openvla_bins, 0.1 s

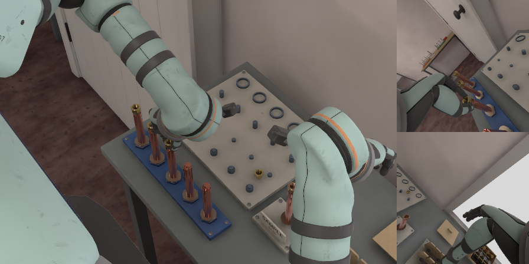R 221 73 867, 4 63 78, 80 -49 36, 81, tips 13 -10 103, 18 89 104, 3 90 105. L -54 18 1119, 4 63 78, 63 59 -51, 6, tips 13 -26 105, 13 -50 105, 6 -37 53. Base. Camera 998, -4 -63 -78

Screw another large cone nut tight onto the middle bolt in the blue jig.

128 128 128 128 128 128 255 128 128 128 128 128 128 128 128 128 128 128 128 128 128 128 0 128 128 128 128 128 128 128 128 128 128 128 128
